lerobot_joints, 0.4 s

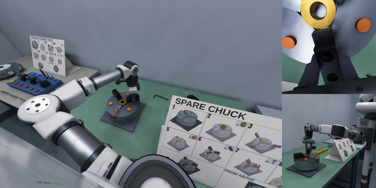R joints -86 102 88 110 78 88 36, 643 237 144, 0 1 -100, 86 50 0, 32. Torso joints 667. Base. Camera 247 29 613, 67 25 -70, 35 -94 0
{"j1.pos": -86.0, "j2.pos": 102.4, "j3.pos": 88.2, "j4.pos": 109.6, "j5.pos": 78.1, "j6.pos": 87.9, "j7.pos": 36.2, "grip.pos": 29, "t1.pos": 667.5, "forward.pos": 0.0, "left.pos": 0.0, "turn_left.pos": 0.0}

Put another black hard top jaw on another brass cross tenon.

{"j1.pos": -85.9, "j2.pos": 102.1, "j3.pos": 88.5, "j4.pos": 109.7, "j5.pos": 78.4, "j6.pos": 87.7, "j7.pos": 36.1, "grip.pos": 0, "t1.pos": 667.7, "forward.pos": 0.0, "left.pos": 0.0, "turn_left.pos": 0.0}
